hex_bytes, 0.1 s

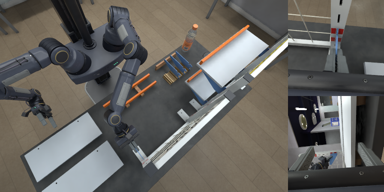R -511 829 145, 63 4 -77, -3 100 3, 94. L -13 776 12, 48 65 -59, -78 0 -63, 2. Base. Camera 912, 3 93 37, 100 -4 0

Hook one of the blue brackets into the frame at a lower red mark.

8008008008008008002547F0802807800800800FFF800800800
